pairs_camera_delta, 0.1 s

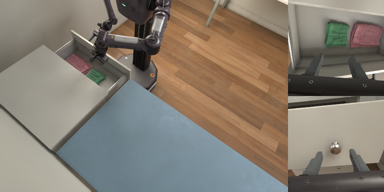R -464 -481 1663, -61 77 -20, -79 -57 23, 61. L -322 -240 1322, -31 31 90, -73 -68 -2, 57. Base. Camera 1940, 9 -48 -87

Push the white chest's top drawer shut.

R: position x=-9 y=+13 z=-2 rotation rx=-0.1 ry=+0.0 rz=+0.0 grip=-4 | L: position x=+0 y=+1 z=+0 | base forward=+0 left=+0 turn_left=+0.0
